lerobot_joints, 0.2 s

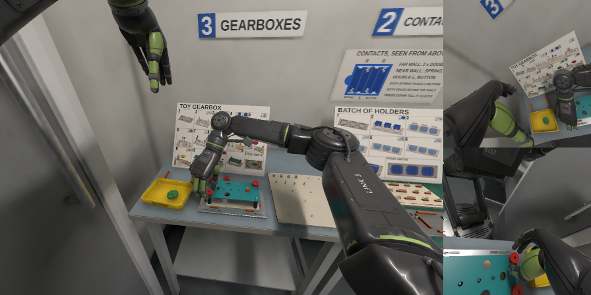R joints 101 40 -98 79 135 -86 -81, 470 -165 63, -2 -1 -100, -47 88 0, 29, tips 15 25 124, 24 69 126, 6 69 125, -10 40 66, -22 39 59. L joints 132 -10 -82 31 96 -92 27, 523 -82 390, -1 0 -100, -94 34 1, 96, tips 15 12 123, 21 -106 124, 4 -106 125, -13 -107 121, -28 -104 102. Torso joints 258. Base. Camera 105 -41 444, 79 -37 -50, -42 -91 0
{"right_j1.pos": 101.1, "right_j2.pos": 40.4, "right_j3.pos": -98.4, "right_j4.pos": 78.6, "right_j5.pos": 135.2, "right_j6.pos": -85.7, "right_j7.pos": -81.3, "right_grip.pos": 31, "right_thumb_x.pos": 15.0, "right_thumb_y.pos": 24.8, "right_thumb_z.pos": 124.5, "right_index_x.pos": 23.9, "right_index_y.pos": 69.4, "right_index_z.pos": 125.5, "right_middle_x.pos": 6.3, "right_middle_y.pos": 69.0, "right_middle_z.pos": 125.1, "right_ring_x.pos": -10.1, "right_ring_y.pos": 40.2, "right_ring_z.pos": 65.9, "right_little_x.pos": -21.6, "right_little_y.pos": 39.4, "right_little_z.pos": 59.2, "left_j1.pos": 131.9, "left_j2.pos": -9.7, "left_j3.pos": -81.6, "left_j4.pos": 31.4, "left_j5.pos": 96.3, "left_j6.pos": -91.7, "left_j7.pos": 26.6, "left_grip.pos": 100, "left_thumb_x.pos": 14.7, "left_thumb_y.pos": 12.2, "left_thumb_z.pos": 123.0, "left_index_x.pos": 21.4, "left_index_y.pos": -106.2, "left_index_z.pos": 124.1, "left_middle_x.pos": 4.1, "left_middle_y.pos": -105.9, "left_middle_z.pos": 125.5, "left_ring_x.pos": -12.8, "left_ring_y.pos": -107.3, "left_ring_z.pos": 121.4, "left_little_x.pos": -28.4, "left_little_y.pos": -104.2, "left_little_z.pos": 102.4, "t1.pos": 257.7, "forward.pos": 0.0, "left.pos": 0.0, "turn_left.pos": 0.0}

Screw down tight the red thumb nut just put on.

{"right_j1.pos": 99.7, "right_j2.pos": 31.1, "right_j3.pos": -97.9, "right_j4.pos": 68.0, "right_j5.pos": 134.2, "right_j6.pos": -102.3, "right_j7.pos": -103.7, "right_grip.pos": 30, "right_thumb_x.pos": 15.5, "right_thumb_y.pos": 25.0, "right_thumb_z.pos": 124.5, "right_index_x.pos": 23.9, "right_index_y.pos": 69.5, "right_index_z.pos": 125.5, "right_middle_x.pos": 6.2, "right_middle_y.pos": 68.3, "right_middle_z.pos": 125.2, "right_ring_x.pos": -10.2, "right_ring_y.pos": 40.1, "right_ring_z.pos": 65.8, "right_little_x.pos": -20.8, "right_little_y.pos": 39.5, "right_little_z.pos": 58.8, "left_j1.pos": 131.8, "left_j2.pos": -9.5, "left_j3.pos": -81.6, "left_j4.pos": 32.0, "left_j5.pos": 96.3, "left_j6.pos": -91.7, "left_j7.pos": 26.9, "left_grip.pos": 100, "left_thumb_x.pos": 14.8, "left_thumb_y.pos": 11.5, "left_thumb_z.pos": 123.4, "left_index_x.pos": 21.3, "left_index_y.pos": -105.9, "left_index_z.pos": 124.2, "left_middle_x.pos": 4.1, "left_middle_y.pos": -106.1, "left_middle_z.pos": 125.5, "left_ring_x.pos": -12.7, "left_ring_y.pos": -106.5, "left_ring_z.pos": 121.4, "left_little_x.pos": -27.9, "left_little_y.pos": -103.4, "left_little_z.pos": 102.7, "t1.pos": 258.5, "forward.pos": 0.0, "left.pos": 0.0, "turn_left.pos": 0.0}
